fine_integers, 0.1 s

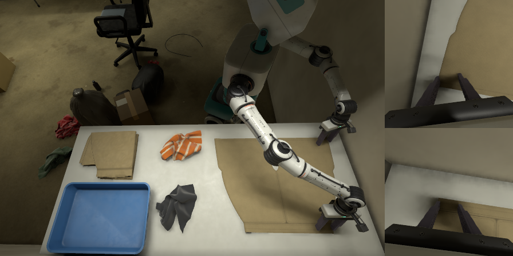R 623 -555 845, 15 -31 -94, -90 -43 0, 56. L 553 -122 841, 14 -15 -98, -73 -68 0, 57. Base. Camera 147 -823 1869, -25 41 -88, 90 43 -5
62282,-55544,84458,24692,-15622,4417,5576,55280,-12210,84132,27903,-12145,2951,5695,0,0,0

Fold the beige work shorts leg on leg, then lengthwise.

62281,-55544,84358,24694,-15622,4424,5576,55279,-12210,83931,27906,-12139,2954,5695,3,2,1
